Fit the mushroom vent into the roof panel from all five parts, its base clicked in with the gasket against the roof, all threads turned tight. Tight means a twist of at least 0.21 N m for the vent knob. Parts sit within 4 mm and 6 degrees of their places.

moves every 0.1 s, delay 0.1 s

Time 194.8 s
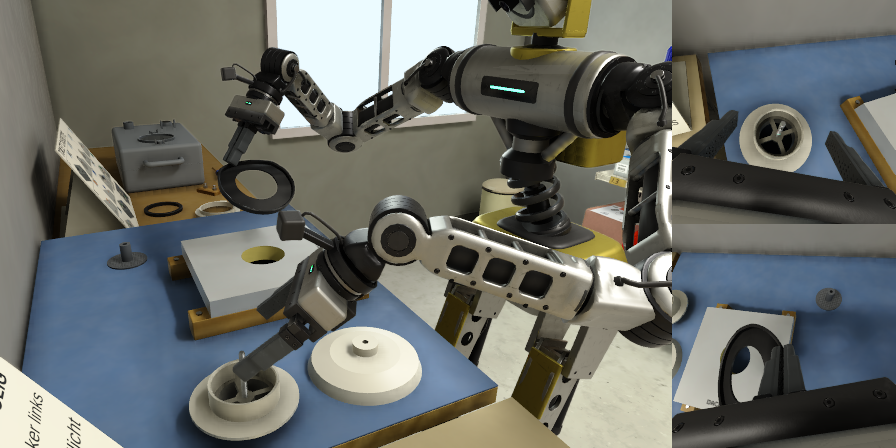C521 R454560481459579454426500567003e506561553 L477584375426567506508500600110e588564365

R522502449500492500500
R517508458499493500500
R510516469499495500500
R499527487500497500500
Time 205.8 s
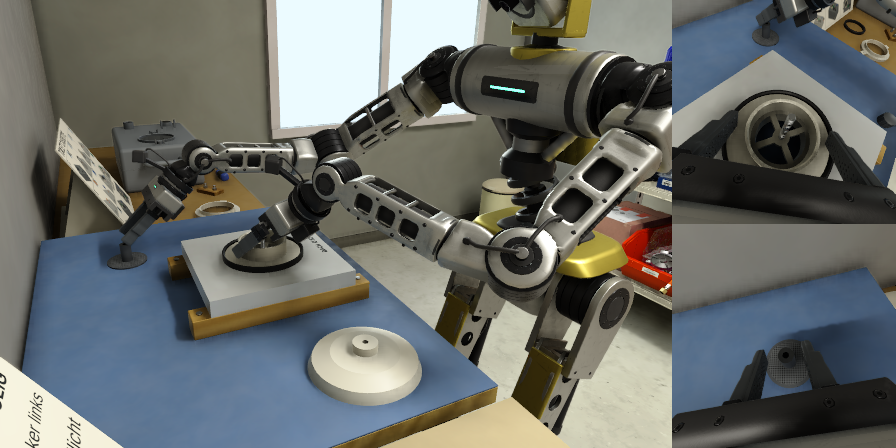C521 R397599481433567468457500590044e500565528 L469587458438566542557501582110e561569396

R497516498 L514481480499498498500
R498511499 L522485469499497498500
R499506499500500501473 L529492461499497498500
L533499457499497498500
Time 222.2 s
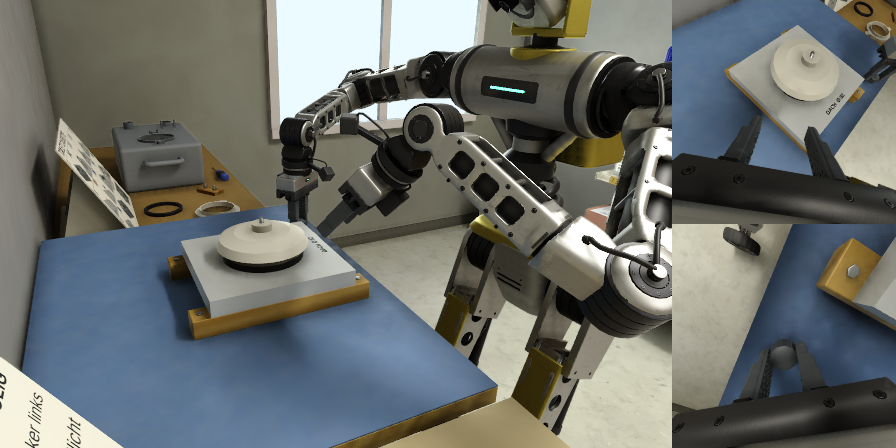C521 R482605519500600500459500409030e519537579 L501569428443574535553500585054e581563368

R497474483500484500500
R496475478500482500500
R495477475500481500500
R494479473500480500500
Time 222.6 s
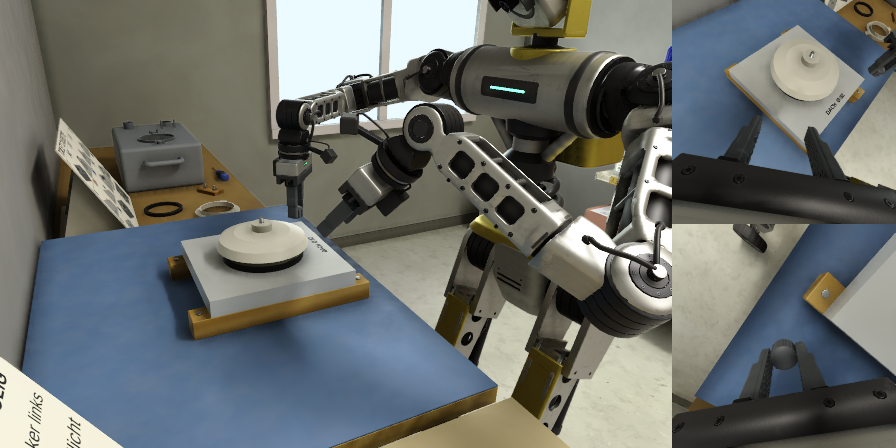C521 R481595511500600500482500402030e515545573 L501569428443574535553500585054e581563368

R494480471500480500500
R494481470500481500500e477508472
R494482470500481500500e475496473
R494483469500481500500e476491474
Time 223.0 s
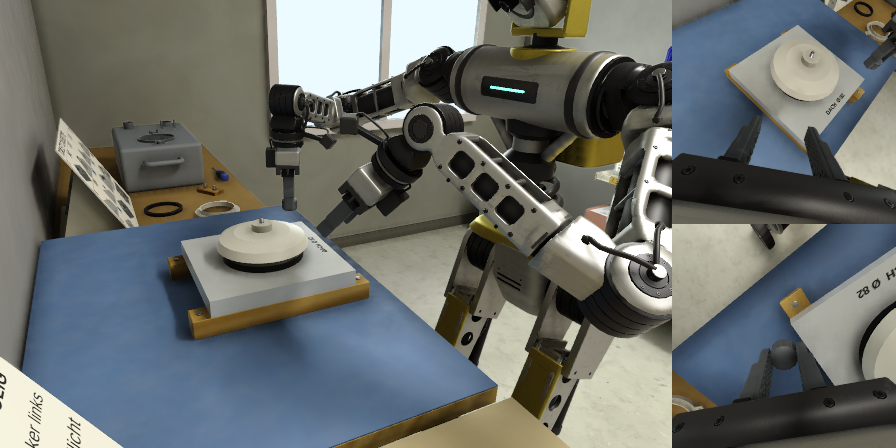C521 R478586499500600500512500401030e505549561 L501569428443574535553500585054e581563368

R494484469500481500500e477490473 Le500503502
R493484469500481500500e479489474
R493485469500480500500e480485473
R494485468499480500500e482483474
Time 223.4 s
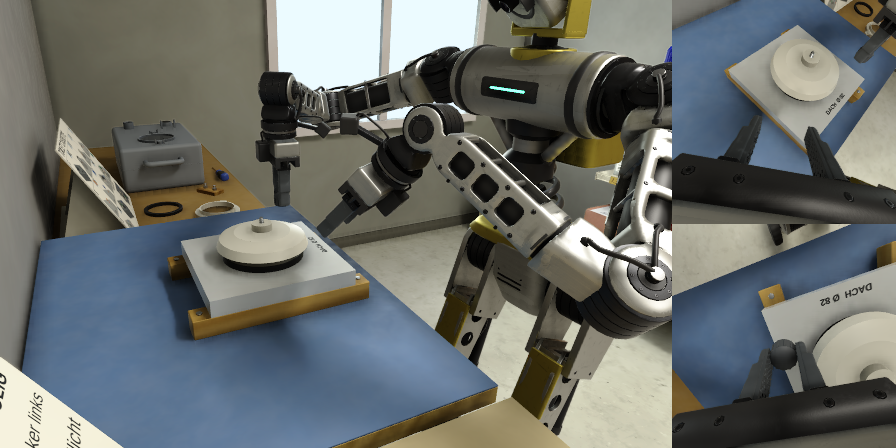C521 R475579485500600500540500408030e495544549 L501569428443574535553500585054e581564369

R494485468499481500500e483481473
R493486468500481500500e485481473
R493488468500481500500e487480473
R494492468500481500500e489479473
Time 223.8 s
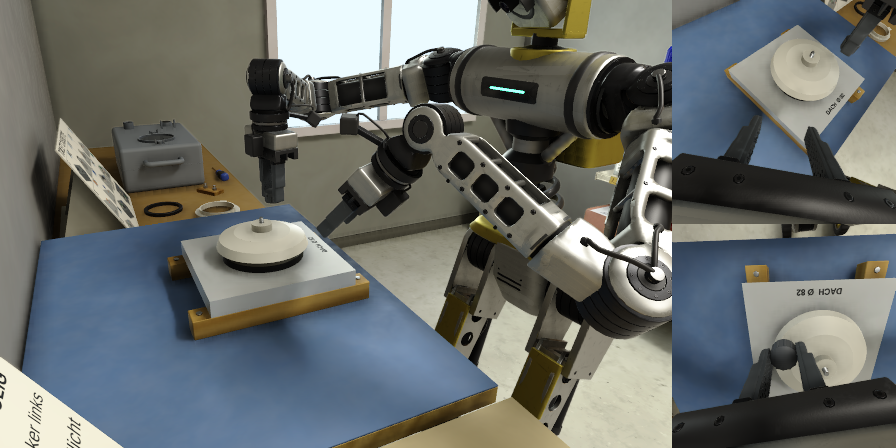C521 R473573471500600500565500424030e489536537 L501569428443574535553500585054e581564369

R494495469500482500500e492485474
R494500474499484500500e495493478
R496505481499488500500
R498506489500492500500
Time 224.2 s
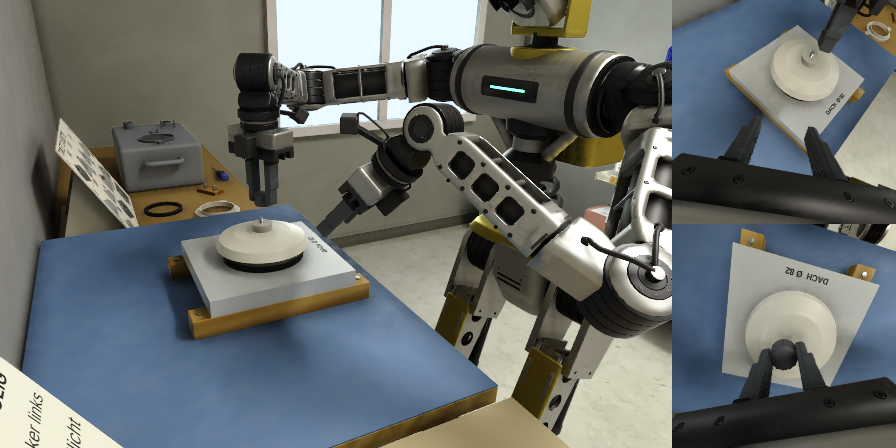C521 R470572459501600500582500443030e486531527 L501569428443574535553500585054e581564369

R499505495500496501500
R500504499
R500502500
hold
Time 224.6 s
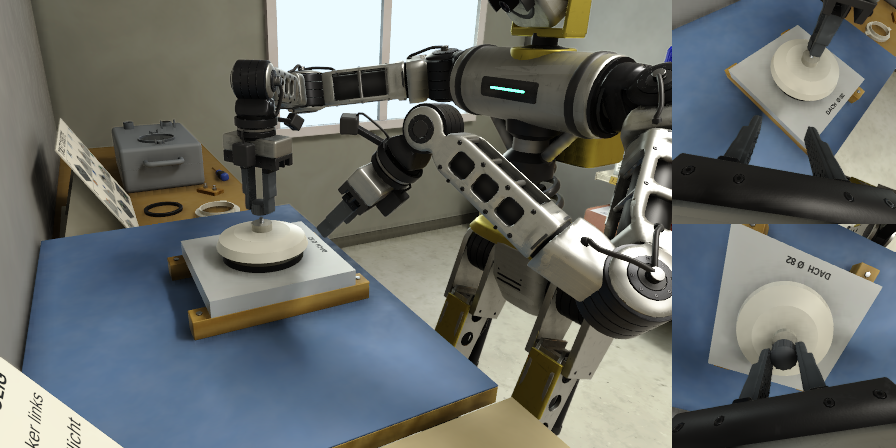C521 R470574457500600500585500447030e486532526 L501569428443574535553500585054e581564369

hold
R500500500500497500500
R500501500500493499500
R500503500500490499500
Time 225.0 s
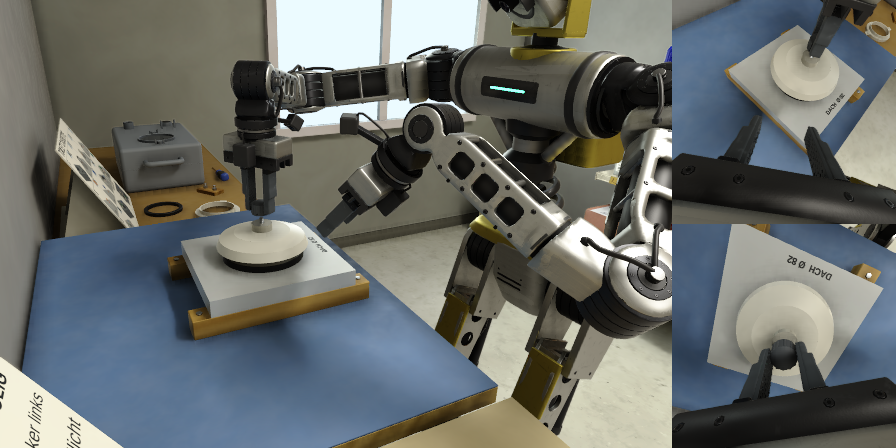C521 R470574457500600500587500452030e486532526 L501569428443574535553500585054e581564369

R500505500500488500500
R500506500500491500500
R500507500500495500500
R500506500
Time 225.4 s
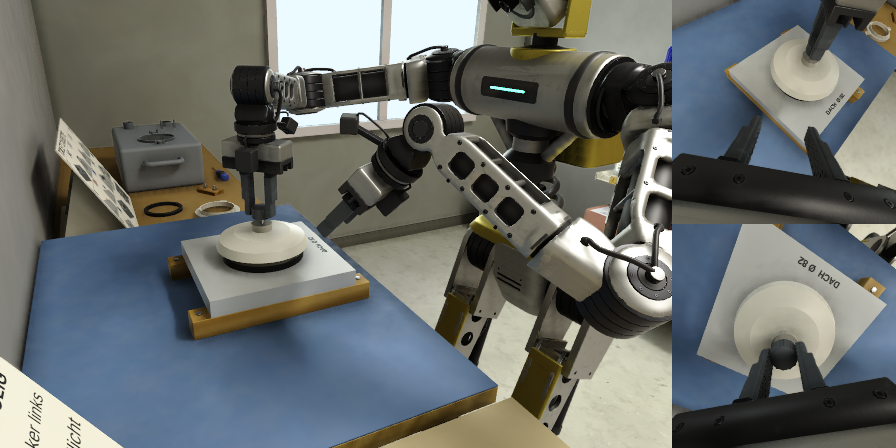C521 R470576457500600500593500463030e486533526 L501569428443574535553500585054e581564369

R500505501
hold
hold
R499502501500523500500
R499502501500547500500
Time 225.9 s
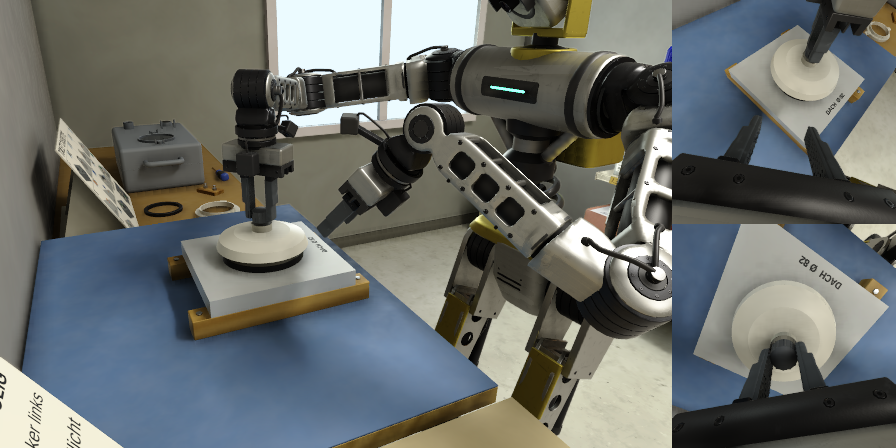C521 R470577457500600500592500461030e486533526 L501569428443574535553500585054e581564369

R500502501500556500500
R500502501500557500500
R500502501500558500500
R500502501500558500500
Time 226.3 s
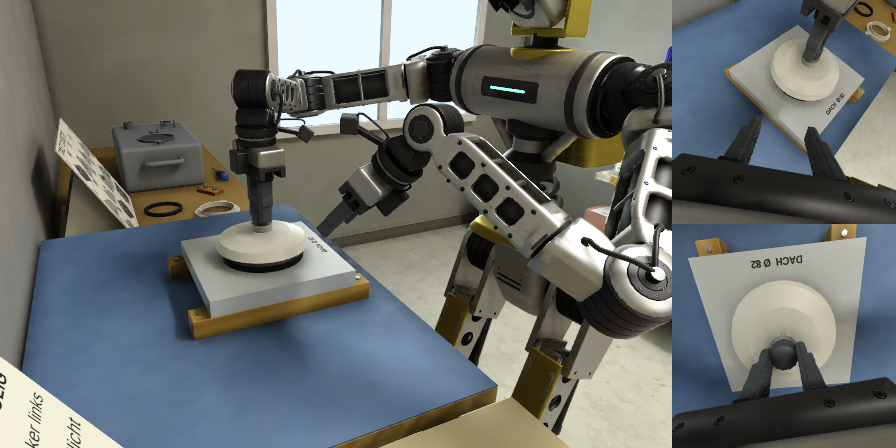C521 R470577457500600500535500406030e487535526 L501569428443574535553500585054e581564369

R500502501500557500500
R500502501500557500500
R500502501500557500500
R500502501500558500500
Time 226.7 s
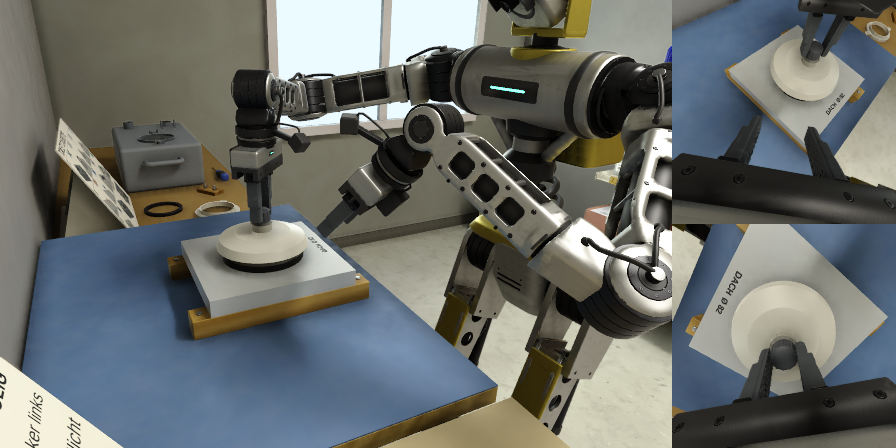C521 R470577457500600500454500411030e487537526 L501569428443574535553500585054e581564369

R500502500500558500500e500499501
R500502500500557500500
R500502500500557500500
R500502500500557500500
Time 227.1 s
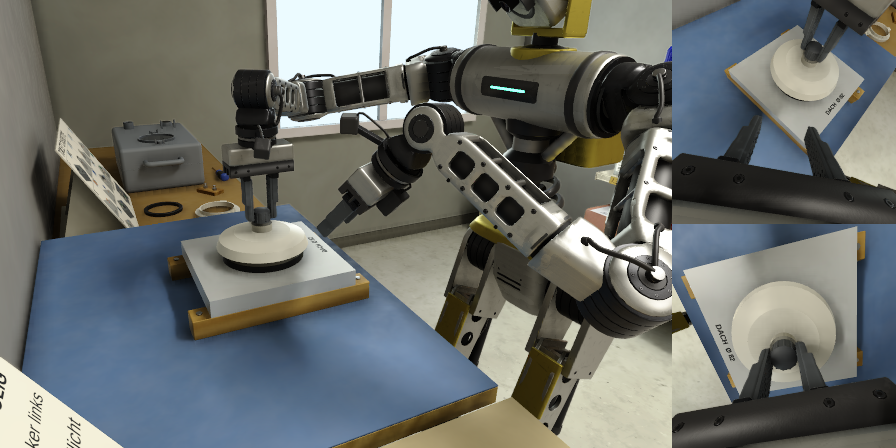C521 R470577457500600500403500475030e487537526 L501569428443574535553500585054e581564369

R499502500500557500500
R499502500500558499500e500501500
R499502500500558500500e499494502
R499502500500557500500
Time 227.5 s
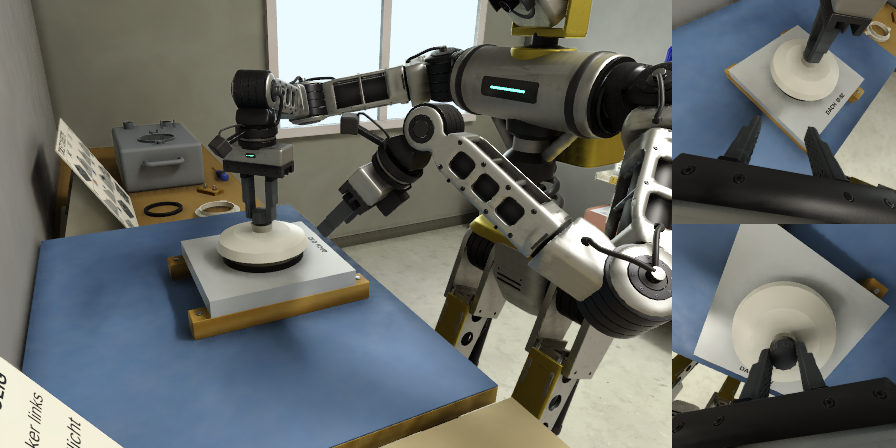C521 R470577457500600500417500556030e487537526 L502569428443574535553500585054e581564369

R499502500500557500500
R499502500500558500500
R499502500500558500500
R499502500500557500500e500499502
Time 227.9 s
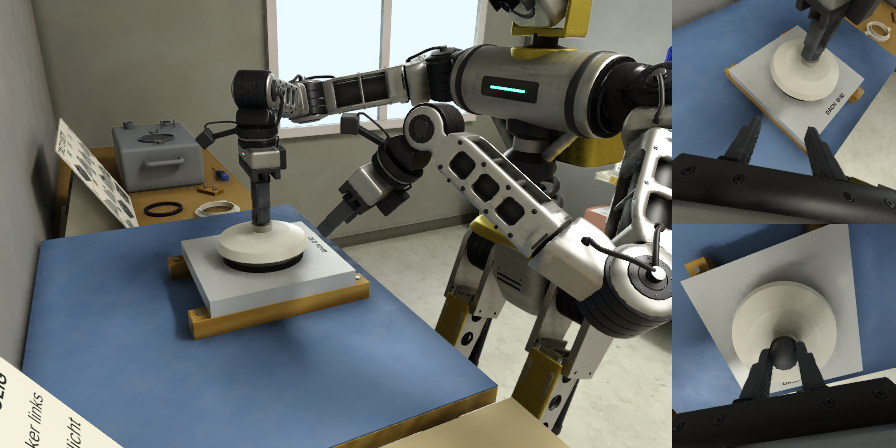C521 R470577457500600500486500599030e487538525 L501569428443574535553500585054e581564369

R499502501500557500500e499494503
R499502501500558499500
R499502501500558499500
R499502501501557500500
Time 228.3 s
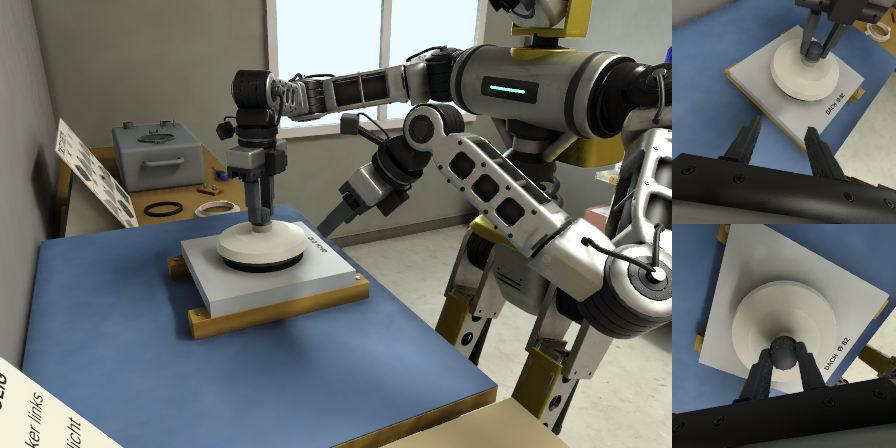C521 R470577457501600499564500577030e487537526 L501569428443574535553500585054e581564369

R499502501501557500500
R499502501500554500500
R499502501500535500500
hold
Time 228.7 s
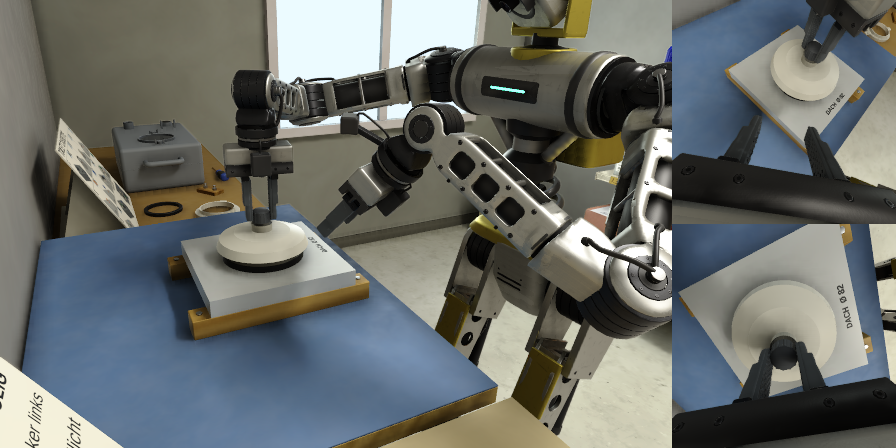C521 R470577457500600499599500510030e487539525 L501569428443574535553500585054e581564369

hold
hold
R500500500
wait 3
R500500500500500500511
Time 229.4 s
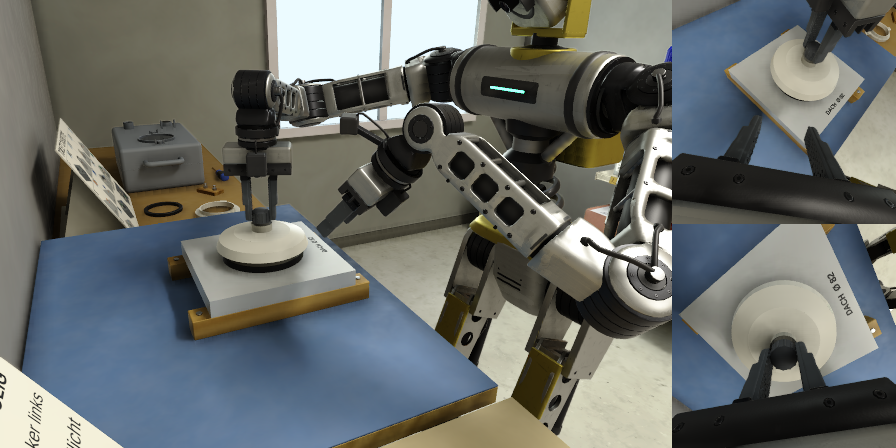C521 R470577457500600500600500506030e487539525 L501569428443574535553500585054e581564369

hold
hold
hold
R500501500500492500500
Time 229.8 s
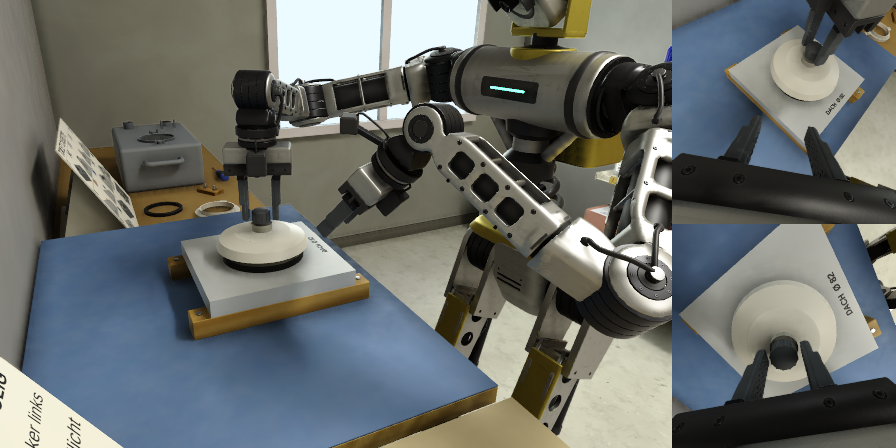C521 R470577457500600500600500506041e487539525 L501569428443574535553500585054e581564369

R499501501500471500500
R499501501500452500500
R500500501500445500500
R500500500500444500500
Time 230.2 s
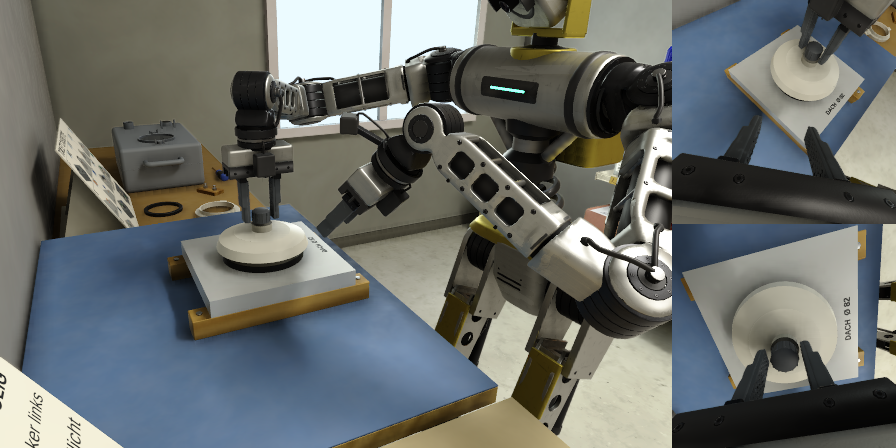C521 R470578457500600500580500561041e487537526 L501569428443574535553500585054e581564369

R500500500500444500500
R500500500500444500500
R500500500500444500500
R500499499500444500500
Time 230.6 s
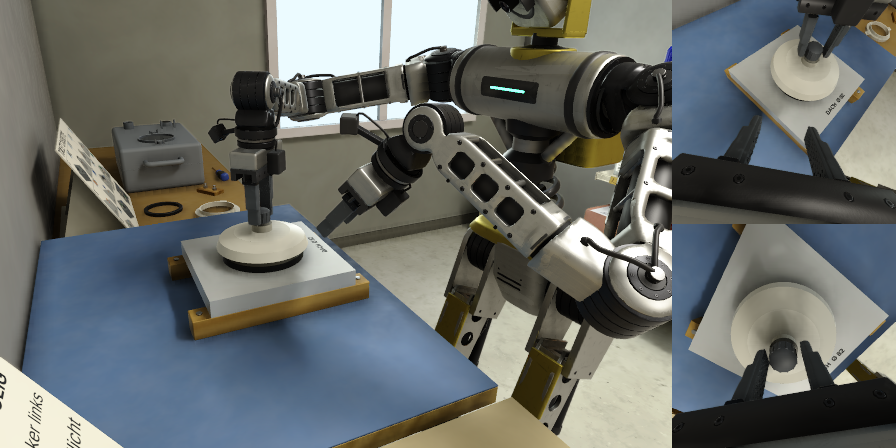C521 R470578457500600500509500600041e487536526 L501569428443574535553500585054e581564369

R500500500500444500500
R500500500500443500500
R500500500499443500500
R500499500499444500500
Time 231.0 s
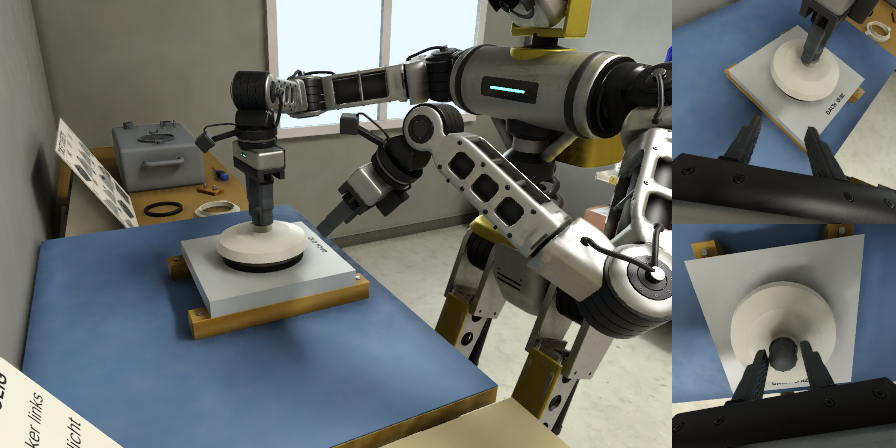C521 R470578457500600500432500573041e486534526 L501569428443574535553500585054e581564369

R500500500500444500500
R500500500500444500500
R500500500500444500500
R500500500500444500500
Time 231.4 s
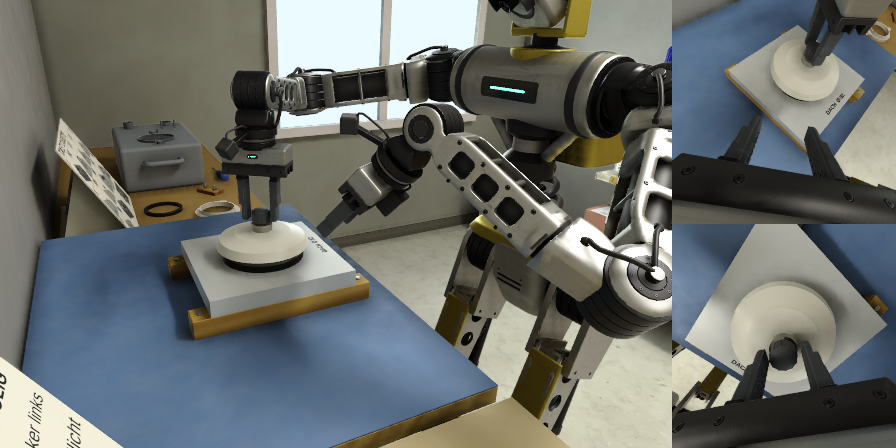C521 R470578457500600500400500499041e486533527 L501569428443574535553500585054e581564369

R500500500500444500500
R500500500500444500500
R500499500500444500500
R500500500500444500500
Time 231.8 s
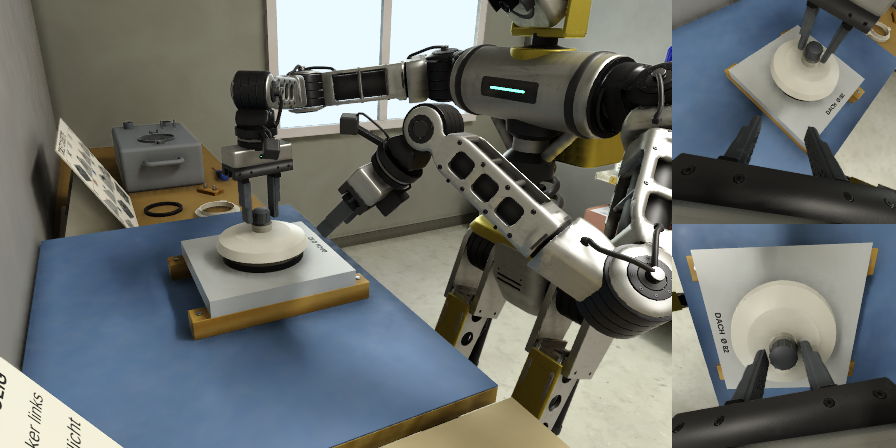C521 R470577457500600500433500425041e486532527 L501569428443574535553500585054e581564369

R500500500500444500500
R500500500500444499500
R500499500500443499500
R500500500499443500500
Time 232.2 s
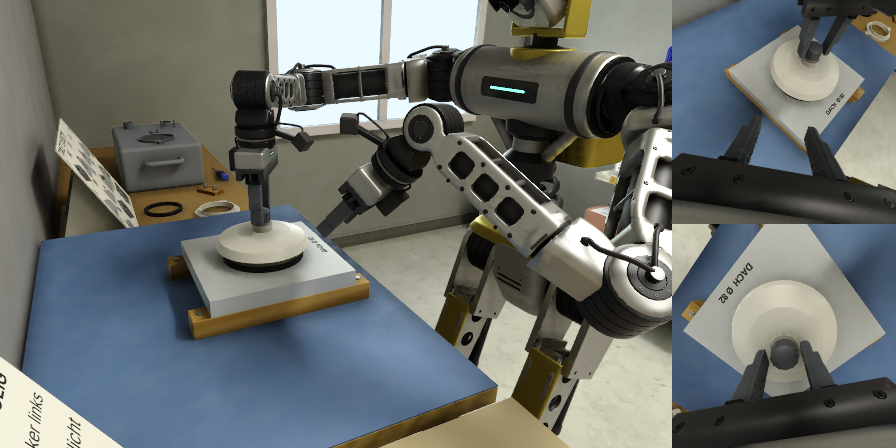C521 R470577457501600500511500401041e486531527 L501569428443574535553500585054e581564369

R500500500499444500500
R500500500500444500500
R500500500500444500500
R500500500500453500500
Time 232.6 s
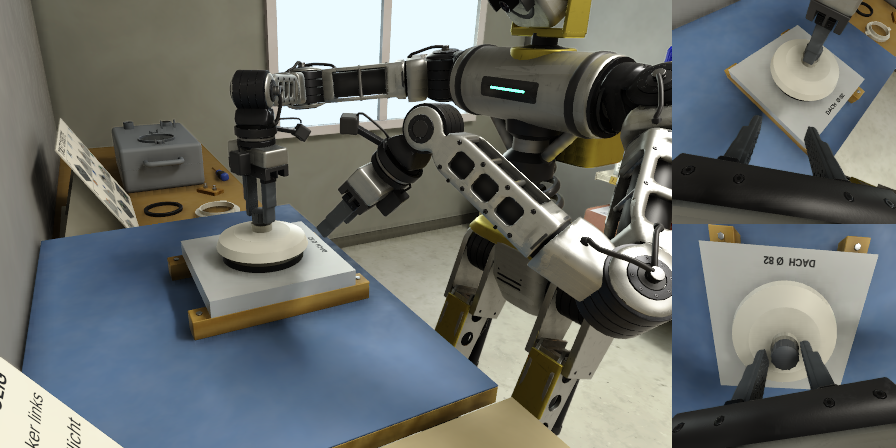C521 R470577457501600500581499441041e486530527 L501569428443574535553500585054e581564369

R500500500500474500500
hold
R500500500500499500500
R500500500500500500486
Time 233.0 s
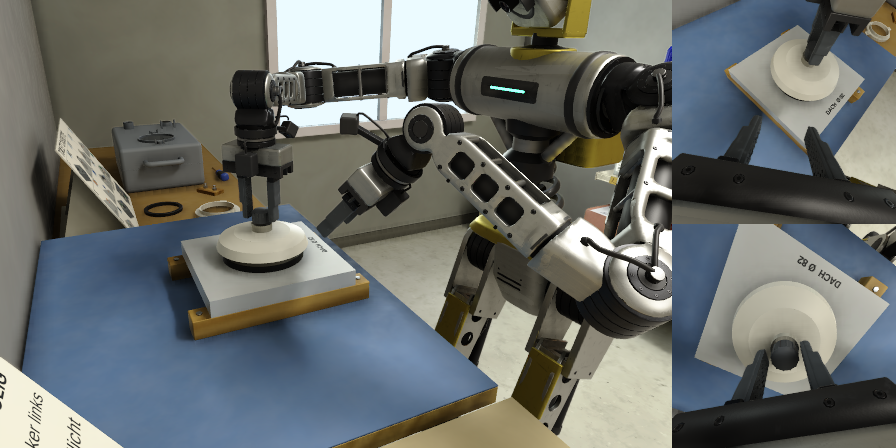C521 R470577457501600500592499461041e486530527 L501569428443574535553500585054e581564369

hold
hold
hold
R499500500500509501500
R499500500500530501500
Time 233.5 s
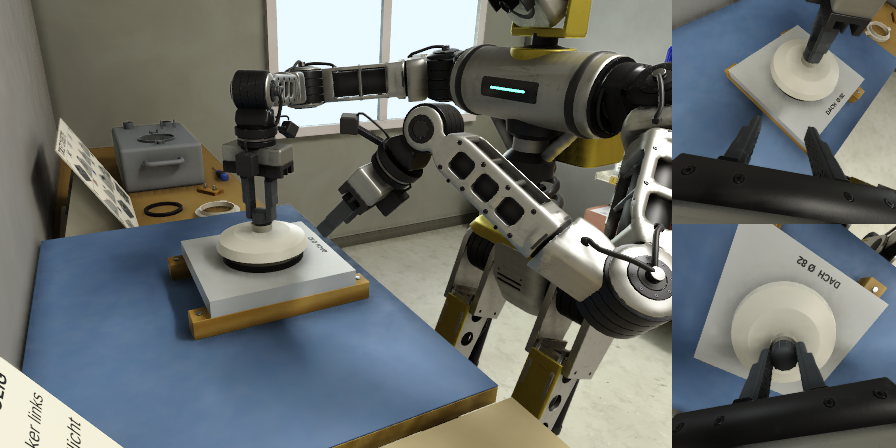C521 R470577457501600500592499460029e486530527 L501569428443574535553500585054e581564369

R499500500500548500500
R499500500500556500500
R499500501501557500500
R499500501501557500500
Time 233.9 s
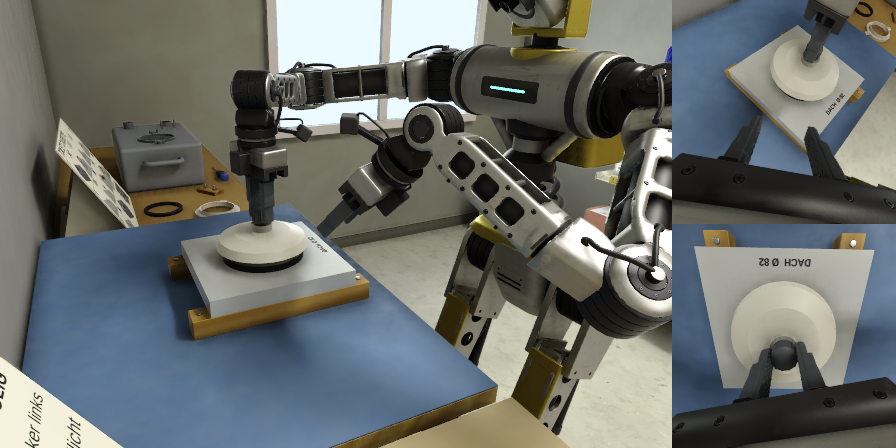C521 R470577457501600500545499411029e486531527 L501569428443574535553500585054e581564369

R499500501501557500500
R499500501501557501500
R499500501501557501500
R499500501501557500500e500499500
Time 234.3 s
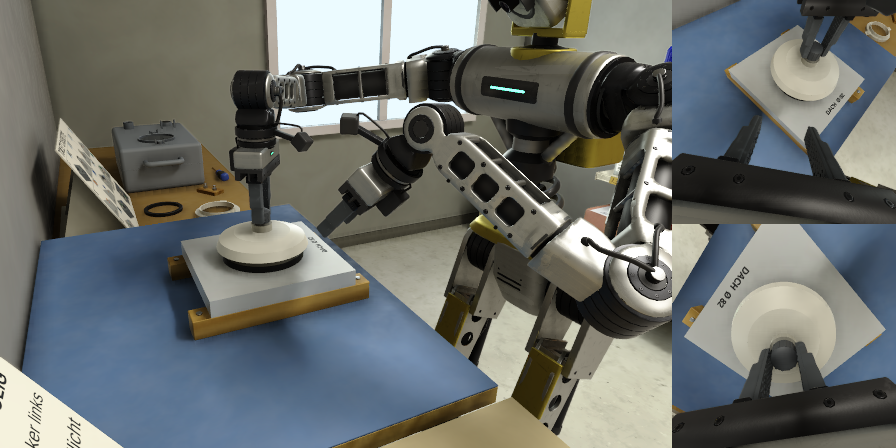C521 R470578457500600499455500411029e486532527 L501569428443574535553500585054e581564369

R499500501501557500500
R499500501501557500500
R499500501501557500500
R499500501501557500500
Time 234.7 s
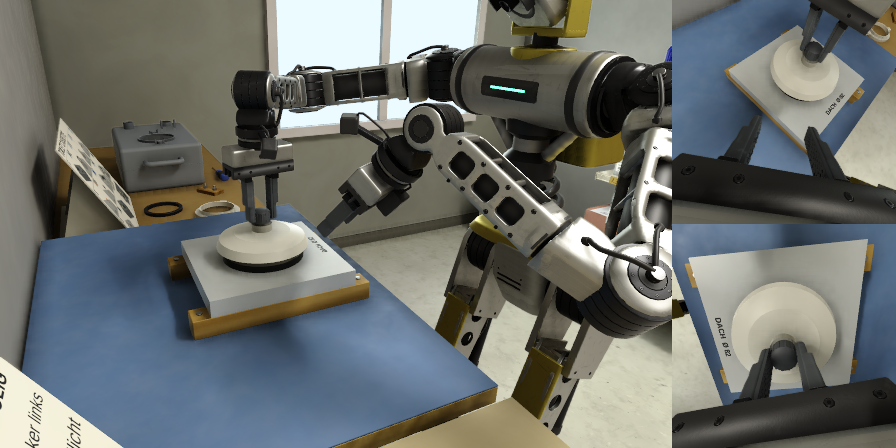C521 R470578457500600499407500464029e486532527 L501569428443574535553500585054e581564369

R499500501501557499500
R499500501501557499500
R500500501501557499500
R500500501500558499500
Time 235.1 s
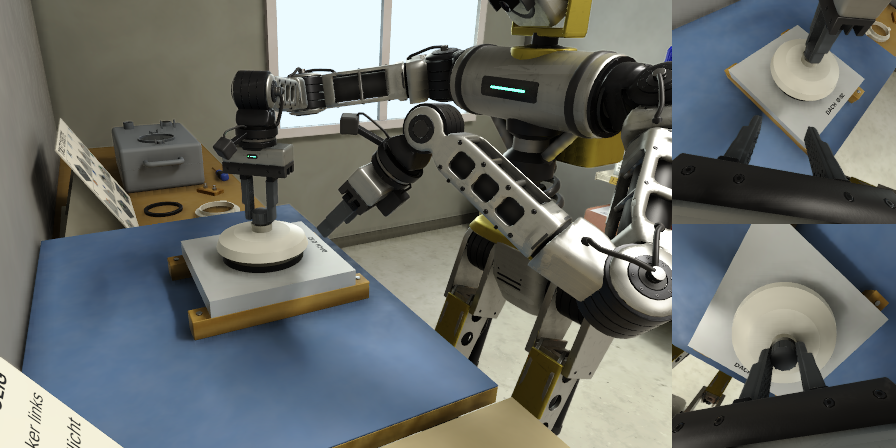C521 R470578457500600500411500545029e486534526 L501569428443574535553500585054e581564369

R500500501500557499500
R500500501500556499500
R500500501500557499500
R500500501500557499500
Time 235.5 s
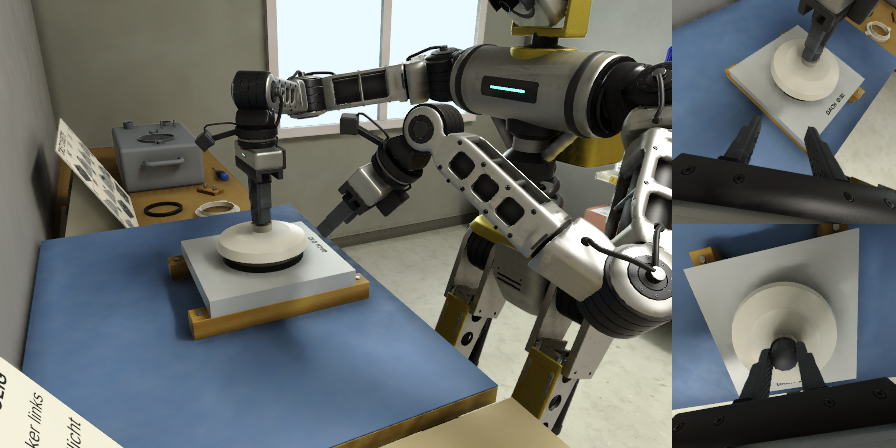C521 R470578457500600500474500597029e487535526 L501569428443574535553500585054e581564369

R500500501500556499500
R500500501500556500500
R500500501500557500500
R500500501500557500500
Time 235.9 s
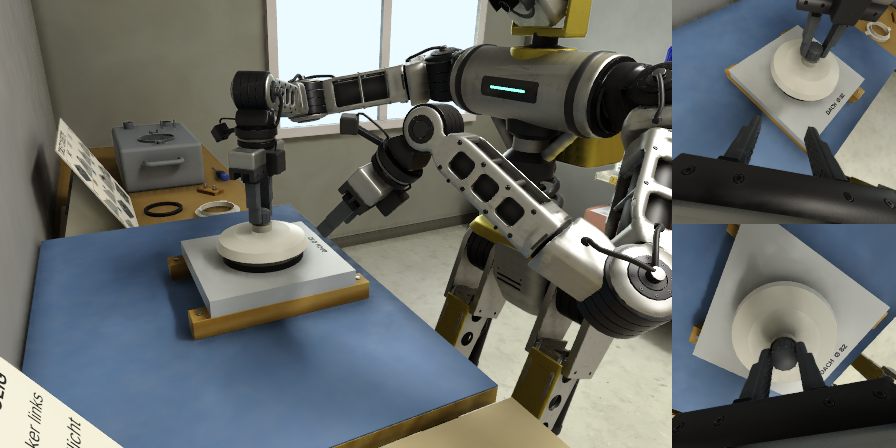C521 R470578457500600500555500584029e487537526 L501569428443574535553500585054e581564369

R500500500500557500500
R500500500500556500500
R500500500500548500500e500501499
R500500500500526500500
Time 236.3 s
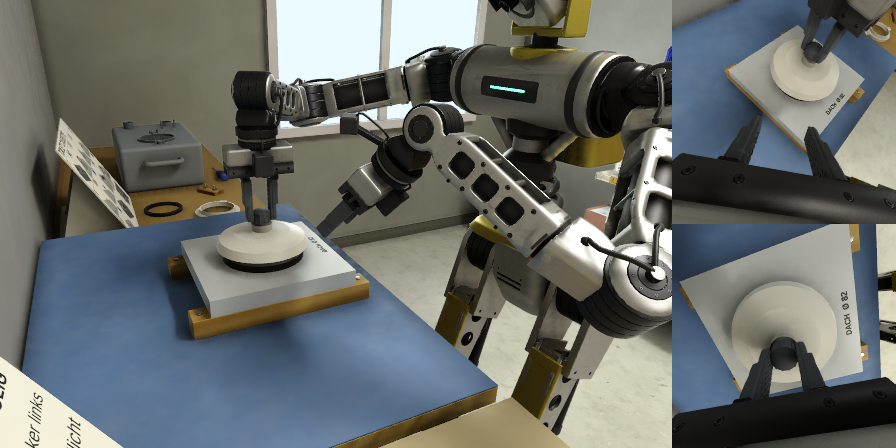C521 R470578457500600500599500517029e487539525 L501569428443574535553500585054e581564369

R499500501500508499500
hold
R499500500500500500500
R499500500500500500511
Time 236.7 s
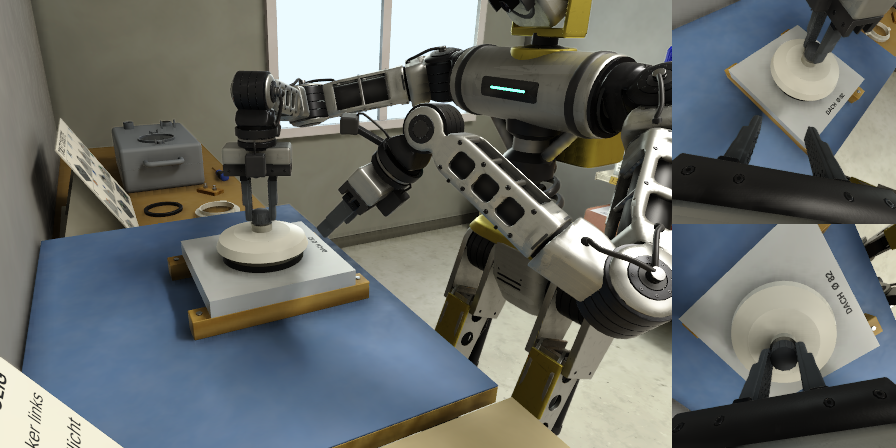C521 R470578457501600500600499502029e487539525 L501569428443574535553500585054e581564369

hold
hold
hold
R501499500500491500500
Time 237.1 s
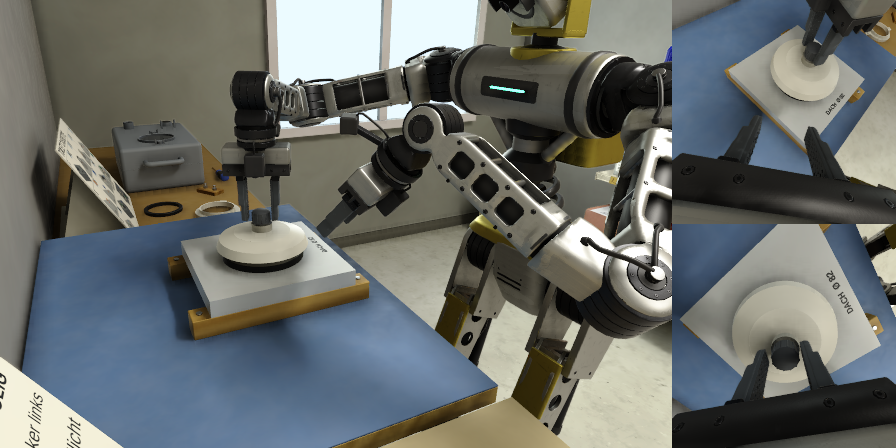C521 R470578457500600500600500502040e487539525 L501569428443574535553500585054e581564369

R501500500500469500500
R500500500500451500500
R500500500500445500500
R500500500500444500500
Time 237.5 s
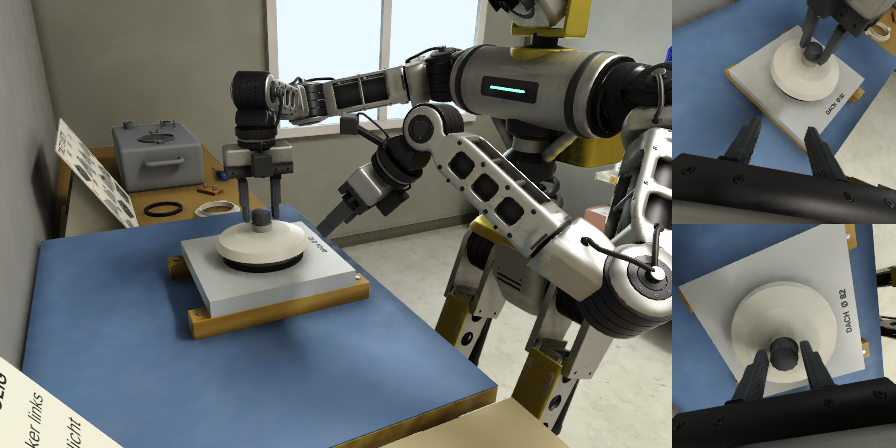C521 R470578457501600500587500550040e487537526 L501569428443574535553500585054e581564369

R500500500500444500500
R500500500500444500500
R500500500499443500500
R500500500499443500500
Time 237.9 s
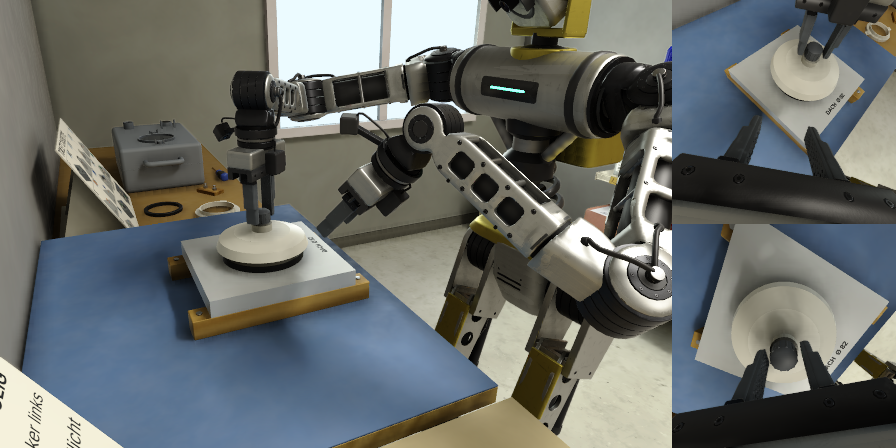C521 R470578457500600500521500598040e487536526 L501569428443574535553500585054e581564369

R500500500500444500500
R500500500500444500500
R500500500500443500500
R500500500500443500500
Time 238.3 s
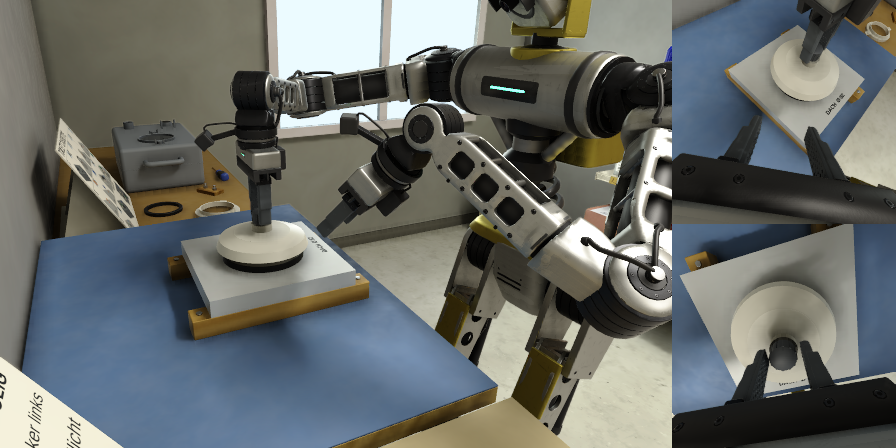C521 R470578457501600500433500575040e486534526 L501569428443574535553500585054e581564369

R500500500500444500500
R500500500499444500500
R500500500499443500500
R500500500500443500500
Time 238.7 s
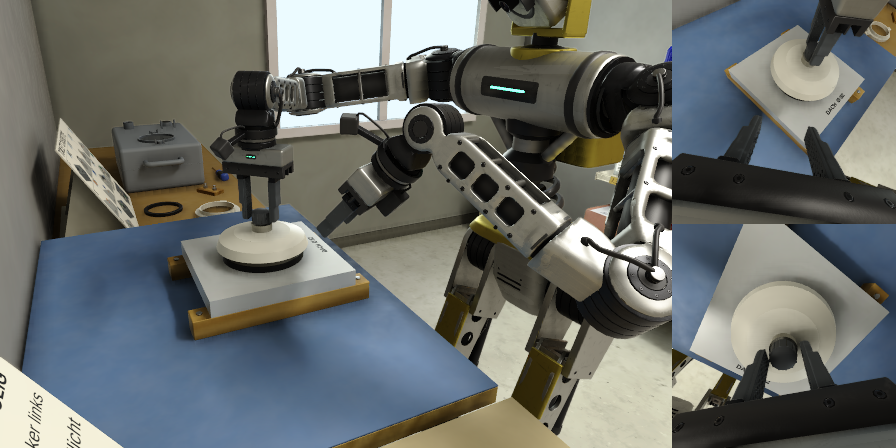C521 R470578457500600500401500511040e486533527 L501569428443574535553500585054e581564369

R500500500500444500500
R500499500500444500500
R500499500500444500500
R500500500500444500500
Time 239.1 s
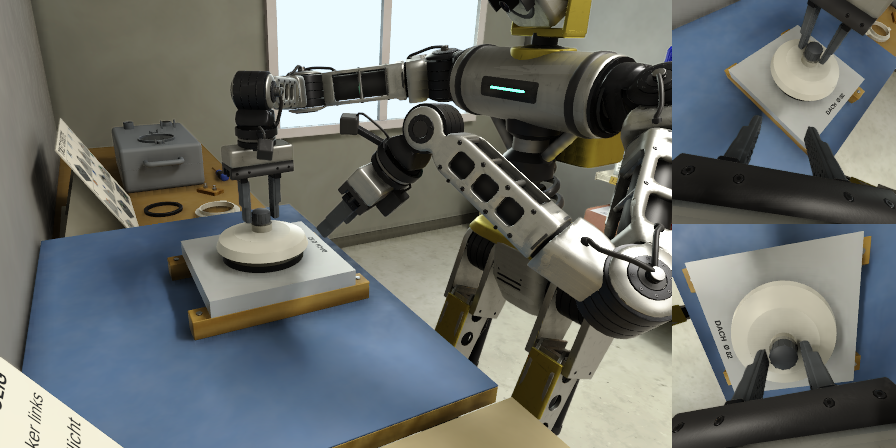C521 R470577457500600500425500433040e486532527 L501569428443574535553500585054e581564369

R500501500500443500500
R500500500500443500500
R500500500500444500500
R500500500500444500500
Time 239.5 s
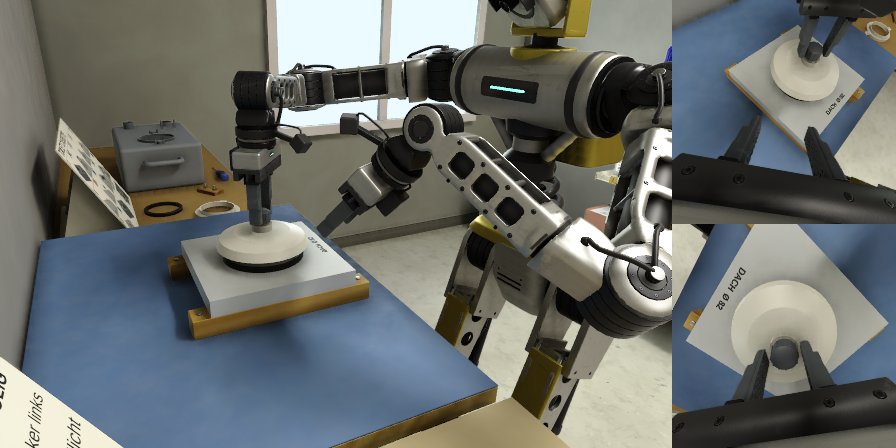C521 R470578457500600500500500400040e486531527 L501569428443574535553500585054e581564369

R500500500500443499500
R500500500500443499500
R500500500500444500500
R500500500500453500500
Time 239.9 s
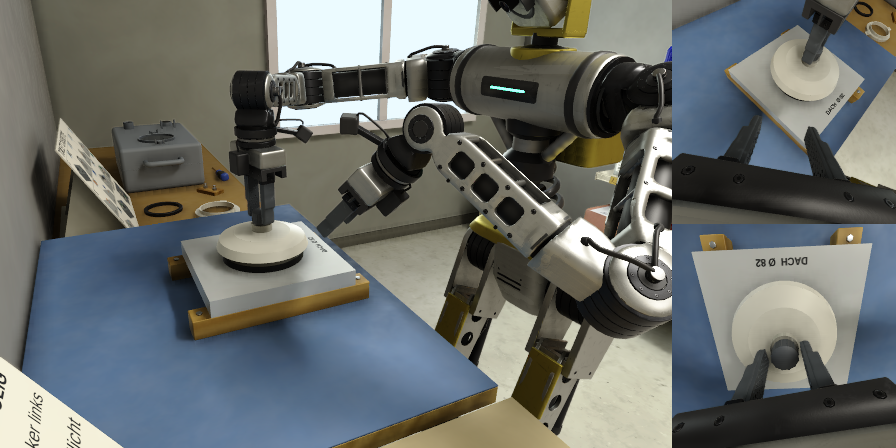C521 R470578457501600500574499433040e486530527 L501569428443574535553500585054e581564369

R500500500500474500500
R500500500500491500500
hold
R500500500500500500486
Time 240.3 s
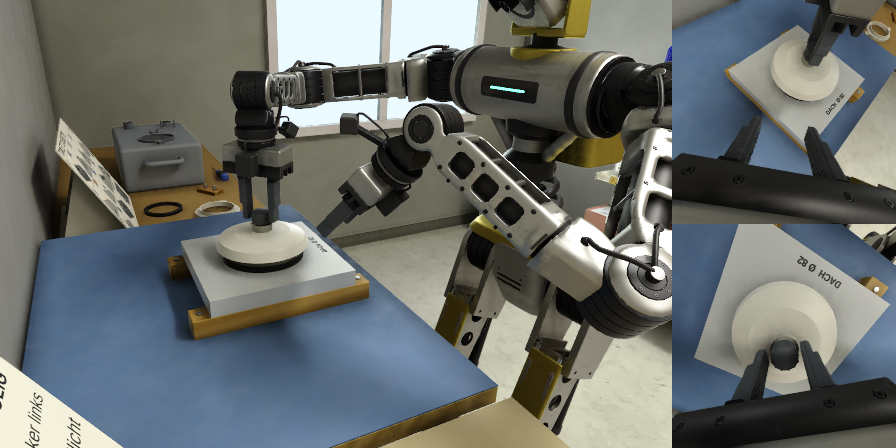C521 R470578457501600500592499462040e486530527 L501569428443574535553500585054e581564369

hold
hold
hold
R499500500500509500500
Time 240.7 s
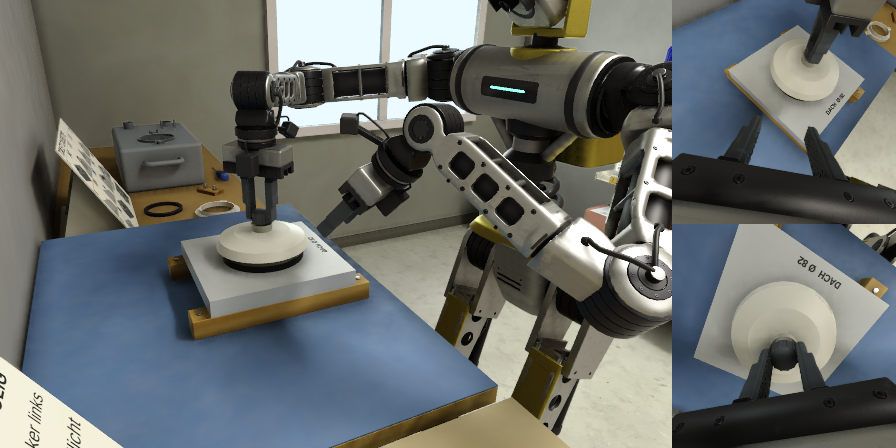C521 R470578457501600500592499462030e486530527 L501569428443574535553500585054e581564369

R499500500500531500500
R499500500500549501500
R499500500500556500500
R499500500500557500500
